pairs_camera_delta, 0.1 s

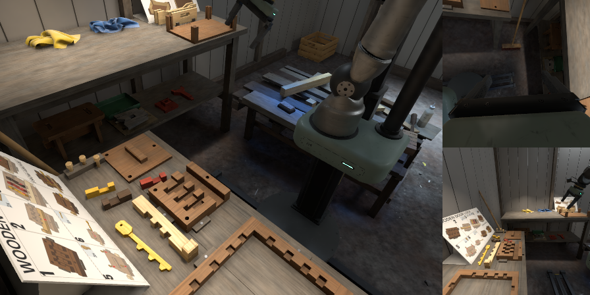R 64 -369 937, -55 66 52, -64 -73 25, 110. Base. Camera 622, 6 -75 -66

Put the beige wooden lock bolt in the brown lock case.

position x=-1 y=+7 z=-6 rotation rx=-0.2 ry=+0.5 rz=-0.6
